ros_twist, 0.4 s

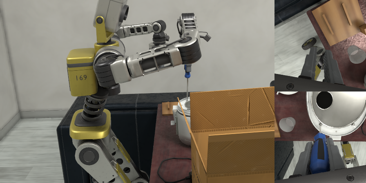R 381 41 324, -2 2 -100, 10 -99 -2, 24. L 291 391 243, -1 0 -100, 69 -73 0, 15. Base. Camera 128 -1618 817, 1 94 -33, 100 -4 -7

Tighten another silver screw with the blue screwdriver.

right_twist: {linear: {x: -0.004, y: 0.002, z: -0.002}, angular: {x: 0.04, y: -0.04, z: 1.76}}
right_gripper: {position: 0.000}
left_twist: {linear: {x: 0.000, y: 0.000, z: 0.000}, angular: {x: 0.00, y: 0.00, z: 0.00}}
left_gripper: {position: 0.015}
cmd_vel: {linear: {x: 0.000, y: 0.000}, angular: {z: 0.000}}
